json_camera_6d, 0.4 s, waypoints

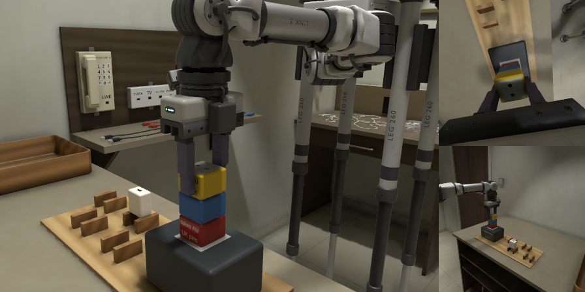R -22 48 518, -1 96 27, 71 -19 68, 49. Camera 368, 1 -96 -27
{"arm": {"position": [-0.022, 0.048, 0.518], "rotation": [-0.707, -0.202, 0.677, 0.707, -0.187, 0.682], "gripper": 0.049}}

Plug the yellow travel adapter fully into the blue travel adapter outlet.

{"arm": {"position": [-0.021, 0.045, 0.518], "rotation": [-0.703, -0.202, 0.682, 0.711, -0.183, 0.679], "gripper": 0.070}}
